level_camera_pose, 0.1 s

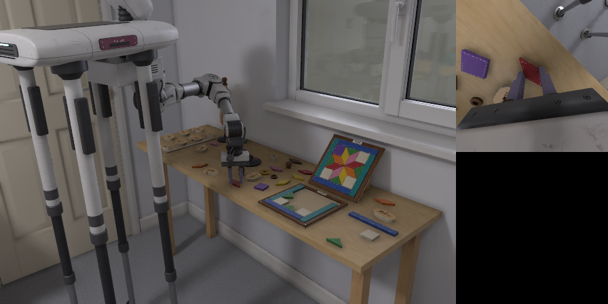R 7 722 1525, 1 100 -1, -100 1 -1, 30. Base. Camera 741, -1 36 93, 100 4 0
R502681631501600499400501499030 B500500500

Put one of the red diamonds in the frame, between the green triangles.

R502680631501600499400501499028
